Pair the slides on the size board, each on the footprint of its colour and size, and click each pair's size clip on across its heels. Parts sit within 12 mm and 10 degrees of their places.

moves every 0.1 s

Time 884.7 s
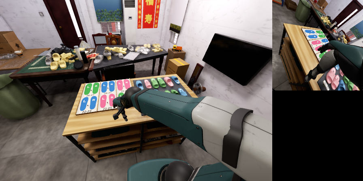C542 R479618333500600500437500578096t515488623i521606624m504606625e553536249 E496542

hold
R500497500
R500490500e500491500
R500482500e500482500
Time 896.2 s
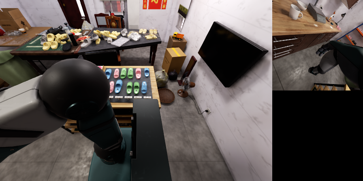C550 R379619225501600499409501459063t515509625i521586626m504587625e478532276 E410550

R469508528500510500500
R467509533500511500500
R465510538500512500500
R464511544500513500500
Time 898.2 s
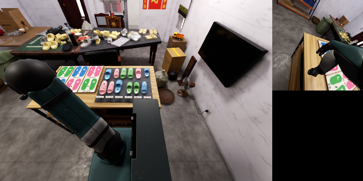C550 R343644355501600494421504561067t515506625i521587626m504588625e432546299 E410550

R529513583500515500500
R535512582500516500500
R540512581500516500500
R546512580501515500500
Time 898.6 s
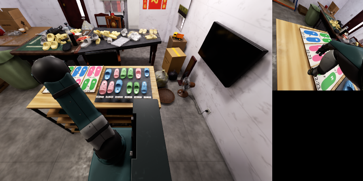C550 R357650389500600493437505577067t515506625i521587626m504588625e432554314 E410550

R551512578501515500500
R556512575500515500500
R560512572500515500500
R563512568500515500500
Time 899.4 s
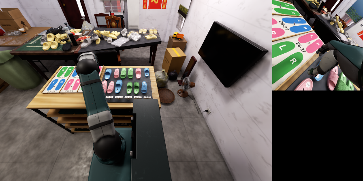C550 R406660442497600493473506596067t515506625i521587626m504588625e446572341 E410550

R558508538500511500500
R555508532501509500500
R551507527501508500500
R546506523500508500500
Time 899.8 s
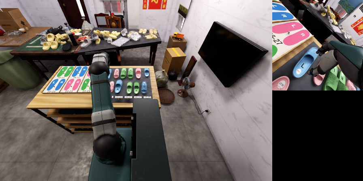C550 R428663456495600493487506599067t515506625i521587626m504588625e455580348 E410550

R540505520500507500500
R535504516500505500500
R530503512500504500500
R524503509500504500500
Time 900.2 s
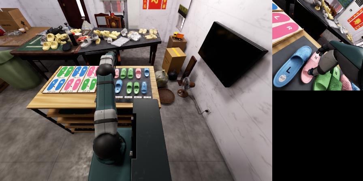C550 R442665462495600493495507600067t515506625i521587626m504588625e461587352 E410550

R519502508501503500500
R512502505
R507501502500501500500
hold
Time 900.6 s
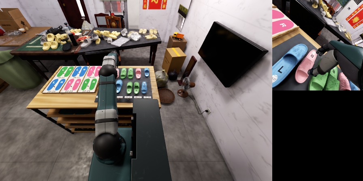C550 R447665464495600494497506600067t515506625i521587626m504588625e463589353 E410550

hold
hold
R500500498
R499500496
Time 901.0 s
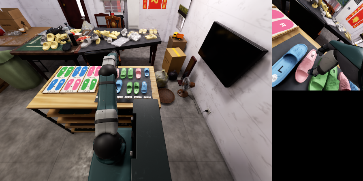C550 R447665463495600494497506600067t515506625i521587626m504588625e463589353 E410550

R499500494500499500500
R498502492
R498508492
R498513493
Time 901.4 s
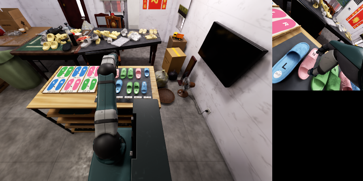C550 R446668460495600494497506600067t515506625i521587626m504588625e463585352 E410550

R499518495500499500500
R500520498
R500520500500500500500
R500516500
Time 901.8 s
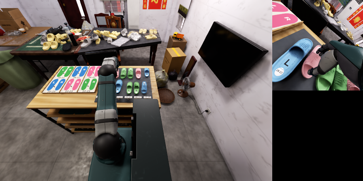C550 R446676460495600494496506600067t515506625i521587626m504588625e463588353 E410550

R500509500
R500504500
hold
hold
hold
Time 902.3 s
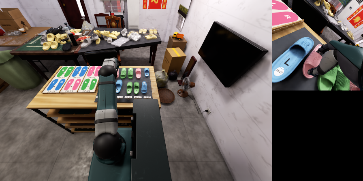C550 R446678460495600494496506600067t515506625i521587626m504588625e462589353 E410550

Rt500510500i500489500m500488500
R500501500
Rt500509500i500489500m500488500
Rt500510500i500488500m500488500
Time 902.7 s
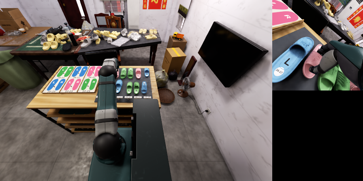C550 R446678460495600494496506600045t515515625i521576626m504575625e462590353 E410550

Rt500510500i500489500m500490500
R500499499t500510500i500494500m500494500
R500497500t501501499i500498499m500500499
R500493500t501505498i500495498m500500499
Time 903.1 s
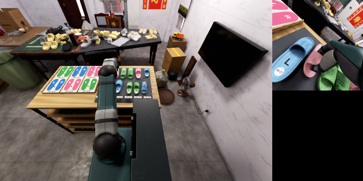C550 R446677460495600494496506600034t515520625i521570626m504568625e462589353 E410550

R500482499500498499500t501510497i500492498m500498499
R501470497499496497500t501512498
R502460493497490493500t501512498i500493499m500497499
R504456490495484489500m500497499
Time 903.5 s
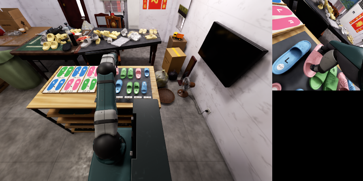C550 R447664458503600491486509599031t515521624i521568625m504567624e463583351 E410550

R505459486492476485500i499493499
R507466482490468482500
R509479478487460480500
R511491476485453480500
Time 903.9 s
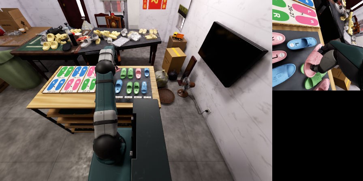C550 R452651449536592486446532577031t515521624i521567625m504566624e462580349 E410550

R512498477484448481500
R511501478484446484500
R509502480483445488500
R508501482482444491500
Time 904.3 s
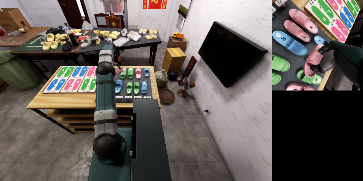C550 R457651441559580506419559509031t515521624i521567625m504566624e461584351 E410550

R506502484482444495500
R504501485482444498500
R501500484481444502500
R498500484481446505500
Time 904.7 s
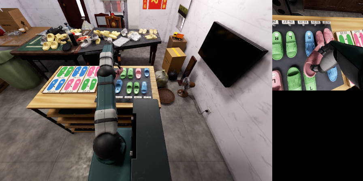C550 R458650436544585530445551434031t515521624i521567625m504566624e460590353 E410550

R495500486482451508500
R494501487483457509500
R494507488486465509500
R495513489489473508500m500499501
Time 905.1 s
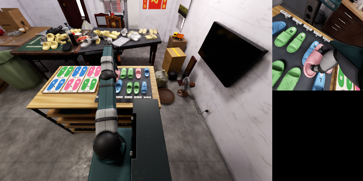C550 R454652431514595527490529405031t515521624i521567625m504566624e459601356 E410550

R496515492492482506500
R497514495495490504500
R498509498498495502500
hold
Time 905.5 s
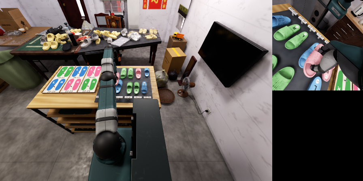C550 R453657429506597523502523403031t515521624i520567625m504566625e459604356 E410550

hold
hold
hold
B505500500
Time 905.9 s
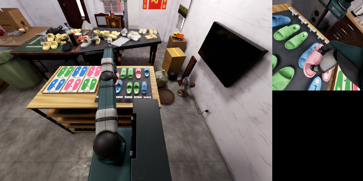C550 R453657429506597523502523403031t515521624i520567625m504566625e459603356 E410550

B513500500
R499500500 B524500500
B533500499
B541500499
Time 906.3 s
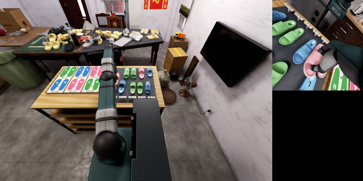C550 R453657429506597523502523403031t515521624i520567625m504566625e461603356 E410550

B549500499
B556500499
B561500499
B565500499
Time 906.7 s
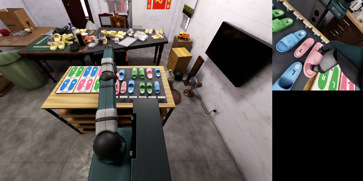C550 R453657429506597523502523403031t515521624i520567625m504566625e462603356 E410550

B568500499
B570500498
B570500498
B568500498
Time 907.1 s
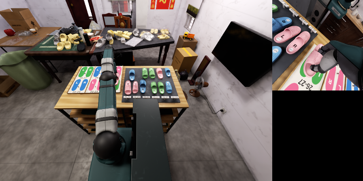C550 R453657429506597523502523403031t515521624i520567625m504566625e463603356 E410550

B566500499
B562500499
B557500499
B550500499
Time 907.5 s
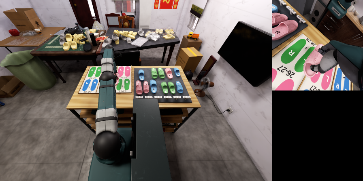C550 R453657429506597523502523403031t515521624i520567625m504566625e462603356 E410550

B543500499
B535500499
B526500500
B516500500
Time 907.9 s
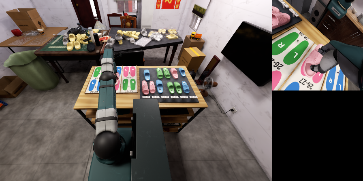C550 R453657429506597523502523403031t515521624i520567625m504566625e460603356 E410550

hold
hold
hold
hold
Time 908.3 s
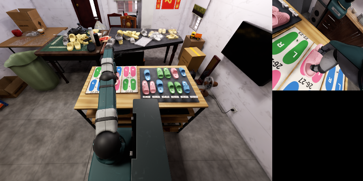C550 R453657429506597523502523403031t515521624i520567625m504566625e459603356 E410550

hold
R499503499
R498507499
R497513499
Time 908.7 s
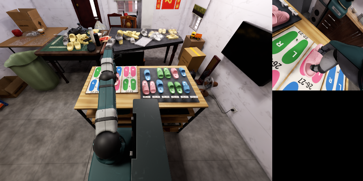C550 R453659429506597523502523403031t515521624i520567625m504566625e459602356 E410550

R498518499499500500500
R499521500
R499522500
R499521500
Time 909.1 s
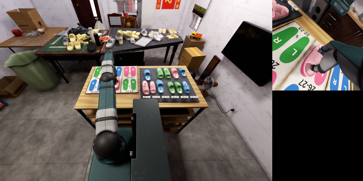C550 R452668428506597522502522402031t515521624i520567625m504566625e458606356 E410550

R500519500
R500514500
R500508500
hold
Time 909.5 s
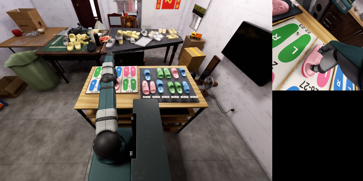C550 R452674428506597522502522402031t515520624i520567625m504566625e458609357 E410550

hold
R500501500
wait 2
Rt500509498i501495499
R499499500t500503500i500498500
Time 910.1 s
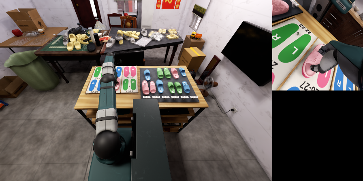C550 R452674428506597522502522402031t515520624i521567625m504566625e458609357 E410550

R499498500t500499500i500501500m500501500
Rt500497500i499503500m500504500
Rt500496500i500505500m500506500
R500498501t501485499i500519499m500519500
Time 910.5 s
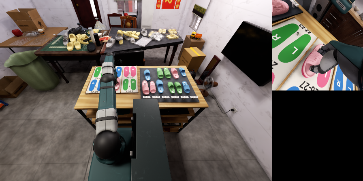C550 R452673428506597522502522402037t515517625i520570625m504569625e458608357 E410550

R500493500t501480499i500523500m500524500
R500487499t500487500i500518500
R500479496499500500500t500495500
R502474491497500500500
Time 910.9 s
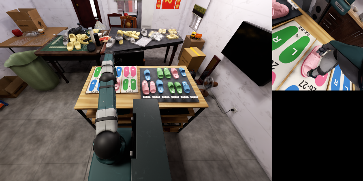C550 R452668428506597522503522402077t515500624i521592625m504592625e458605356 E410550

R505476478492500499500
R507483466487500498500
R508494459484500498500
R508502459484501497500
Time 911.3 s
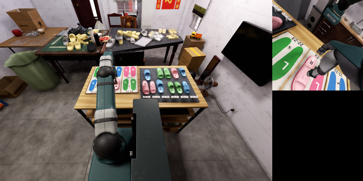C550 R455661415508599506503506400076t515501624i521592625m504592625e459591353 E410550

R507507468487501498500i501500500
R504507480491500499500
R502505490
hold
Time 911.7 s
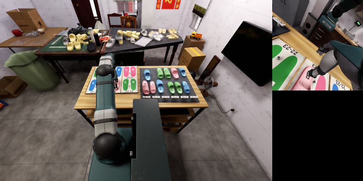C550 R457663404511599493503492400076t515501624i521592625m504592625e460588352 E410550

hold
hold
B499500500
B494500500
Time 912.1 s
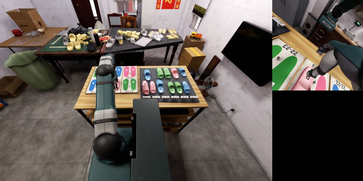C550 R457664404511599492503492400076t515501624i521592625m504592625e460588352 E410550

B483500500
B470500501
B458500502
B449500502
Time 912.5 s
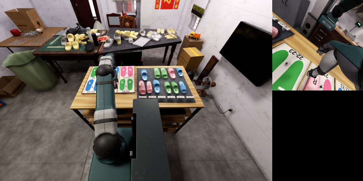C550 R457664404511599492502492400076t515501624i521592625m504592625e460588352 E410550

B442500503
B438500503
B436500503
B435500503
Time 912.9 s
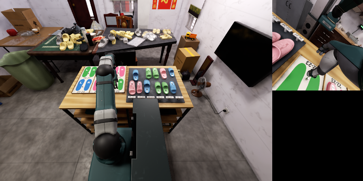C550 R457663404511599493503492400076t515501624i521592625m504592625e460588352 E410550

B438500503
B443500503
B452500502
B461500502
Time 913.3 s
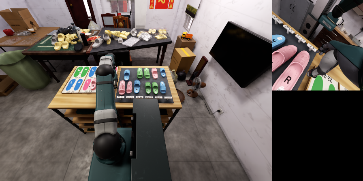C550 R457663404510599493503492400076t515501624i521592625m504592625e459588352 E410550

B472500501
B484500501
hold
hold
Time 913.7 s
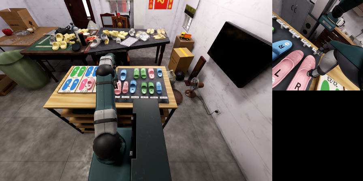C550 R457663404510599493503492400076t515501624i521592625m504592625e459588352 E410550

hold
hold
hold
hold
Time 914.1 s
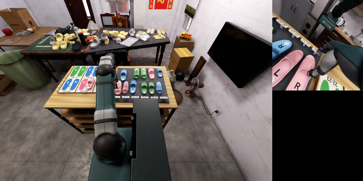C550 R457663404511599493503492400076t515501624i521592625m504592625e460588352 E410550

R501504500
R502508499
R503514499
R502518499500501500500
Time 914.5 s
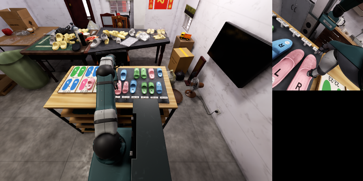C550 R458667404510599492502492400076t515501624i521592625m504592625e460589353 E410550

R501520500
R501520500
R500516500500500500500
R500511500
